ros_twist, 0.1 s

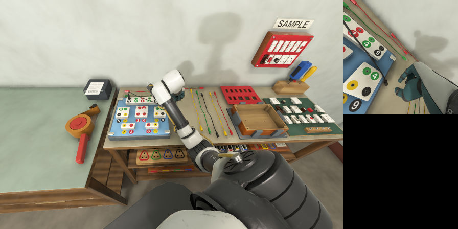R 460 -395 66, -23 -6 -97, 77 -63 -14, 6, tips 15 32 124, 16 62 125, 6 44 74, -10 40 66, -21 39 60. Base. Head -38 46. Camera 95 -53 578, 48 -42 -77, -61 -79 5

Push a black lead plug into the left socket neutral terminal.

twist: {linear: {x: 0.027, y: 0.048, z: -0.049}, angular: {x: 0.00, y: 0.00, z: 0.00}}
gripper: {position: 0.005}
thumb: {thumb_x: 0.000, thumb_y: 0.000, thumb_z: 0.000}
index: {index_x: 0.000, index_y: 0.000, index_z: 0.000}
middle: {middle_x: 0.000, middle_y: 0.000, middle_z: 0.000}
ring: {ring_x: 0.000, ring_y: 0.000, ring_z: 0.000}
little: {little_x: 0.000, little_y: 0.000, little_z: 0.000}
cmd_vel: {linear: {x: 0.000, y: 0.000}, angular: {z: 0.00}}
head: {pan: 0.00, tilt: 0.00}
